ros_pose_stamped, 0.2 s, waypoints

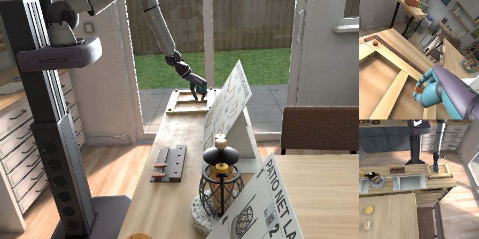R 583 162 44, 0 -1 -100, 100 -9 0, 6, tips 15 32 124, 16 61 125, 7 45 63, -11 42 56, -22 42 51. Base. Camera 518 -1178 552, -3 91 -42, 100 0 -7
pose: {position: {x: 0.5828, y: 0.1620, z: 0.0443}, orientation: {x: 0.738, y: 0.675, z: -0.003, w: 0.005}}
gripper: {position: 0.0057}
thumb: {thumb_x: 0.0153, thumb_y: 0.0320, thumb_z: 0.1241}
index: {index_x: 0.0158, index_y: 0.0607, index_z: 0.1252}
middle: {middle_x: 0.0067, middle_y: 0.0446, middle_z: 0.0627}
ring: {ring_x: -0.0105, ring_y: 0.0424, ring_z: 0.0557}
little: {little_x: -0.0221, little_y: 0.0417, little_z: 0.0508}
base: {forward: 0.0000, left: 0.0000, turn_left: 0.000}

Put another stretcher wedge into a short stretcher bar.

pose: {position: {x: 0.5864, y: 0.1389, z: 0.0354}, orientation: {x: 0.740, y: 0.673, z: -0.001, w: 0.007}}
gripper: {position: 0.0000}
thumb: {thumb_x: 0.0159, thumb_y: 0.0447, thumb_z: 0.1205}
index: {index_x: 0.0177, index_y: 0.0486, index_z: 0.1210}
middle: {middle_x: 0.0067, middle_y: 0.0442, middle_z: 0.0630}
ring: {ring_x: -0.0107, ring_y: 0.0427, ring_z: 0.0555}
little: {little_x: -0.0216, little_y: 0.0417, little_z: 0.0507}
base: {forward: -0.0001, left: -0.0002, turn_left: 0.000}
